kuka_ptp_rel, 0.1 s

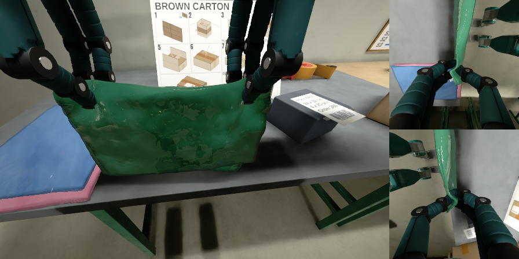R joints 87 51 -64 126 91 -95 96, 338 -91 168, 0 -1 -100, 100 -5 0, 0, tips 0 -9 144, 12 3 146, -12 3 146. L joints 87 50 -63 123 91 -96 89, 347 86 171, 0 1 -100, -100 4 0, 0, tips 0 10 144, 12 -2 145, -12 -2 146. Torso joints 475. Base. Head -7 40. Camera 192 -11 236, 76 -9 -65, -12 -99 0

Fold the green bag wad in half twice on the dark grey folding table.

R: PTP_REL {A1 -1.11, A2 -0.22, A3 -0.68, A4 -1.66, A5 -0.81, A6 0.72, A7 -1.75}
L: PTP_REL {A1 -0.82, A2 -0.56, A3 -0.79, A4 -1.62, A5 -0.94, A6 0.56, A7 -1.32}
